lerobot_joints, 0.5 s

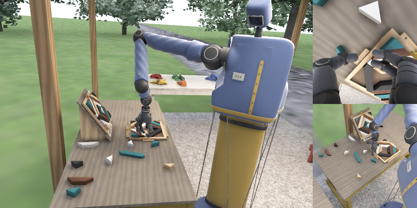R joints 29 101 -74 132 -49 -20 -137, 291 -586 900, -1 0 -100, -30 -95 1, 32, tips 0 -28 159, 15 27 160, -15 27 160. Torso joints 862. Base. Camera 1479 120 1659, -83 -44 -35, -49 87 6
{"j1.pos": 28.9, "j2.pos": 101.2, "j3.pos": -73.9, "j4.pos": 131.7, "j5.pos": -48.8, "j6.pos": -19.9, "j7.pos": -137.4, "grip.pos": 21, "thumb_x.pos": 0.0, "thumb_y.pos": -27.9, "thumb_z.pos": 158.6, "index_x.pos": 15.2, "index_y.pos": 26.8, "index_z.pos": 160.0, "middle_x.pos": -15.2, "middle_y.pos": 26.8, "middle_z.pos": 160.1, "t1.pos": 861.5, "forward.pos": 0.0, "left.pos": 0.0, "turn_left.pos": 0.0}

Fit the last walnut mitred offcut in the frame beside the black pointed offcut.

{"j1.pos": 35.0, "j2.pos": 86.7, "j3.pos": -61.0, "j4.pos": 116.9, "j5.pos": -68.1, "j6.pos": -14.3, "j7.pos": -123.6, "grip.pos": 21, "thumb_x.pos": 0.0, "thumb_y.pos": -27.7, "thumb_z.pos": 158.6, "index_x.pos": 15.2, "index_y.pos": 26.9, "index_z.pos": 159.9, "middle_x.pos": -15.2, "middle_y.pos": 26.9, "middle_z.pos": 160.0, "t1.pos": 861.6, "forward.pos": 0.0, "left.pos": 0.0, "turn_left.pos": 0.0}
